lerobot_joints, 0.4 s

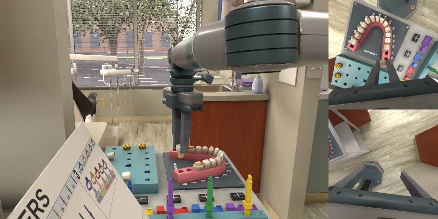R joints 100 48 -83 125 -76 98 -101, 476 -213 228, 0 0 -100, 0 -100 0, 128. L joints 92 62 -99 115 87 -83 -67, 532 354 76, 1 0 -100, -86 51 -1, 24. Torso joints 749. Base. Camera 246 1055 374, 42 -87 -24, -90 -44 0
{"right_j1.pos": 100.1, "right_j2.pos": 47.5, "right_j3.pos": -82.7, "right_j4.pos": 125.1, "right_j5.pos": -75.9, "right_j6.pos": 97.9, "right_j7.pos": -101.0, "right_grip.pos": 100, "left_j1.pos": 92.2, "left_j2.pos": 62.0, "left_j3.pos": -99.2, "left_j4.pos": 115.4, "left_j5.pos": 87.1, "left_j6.pos": -82.6, "left_j7.pos": -66.8, "left_grip.pos": 19, "t1.pos": 749.4, "forward.pos": 0.0, "left.pos": 0.0, "turn_left.pos": 0.0}

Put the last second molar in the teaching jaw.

{"right_j1.pos": 100.1, "right_j2.pos": 47.5, "right_j3.pos": -82.7, "right_j4.pos": 125.1, "right_j5.pos": -75.9, "right_j6.pos": 97.9, "right_j7.pos": -101.0, "right_grip.pos": 100, "left_j1.pos": 88.7, "left_j2.pos": 62.8, "left_j3.pos": -100.3, "left_j4.pos": 119.0, "left_j5.pos": 83.8, "left_j6.pos": -79.9, "left_j7.pos": -75.8, "left_grip.pos": 13, "t1.pos": 749.5, "forward.pos": 0.0, "left.pos": 0.0, "turn_left.pos": 0.0}
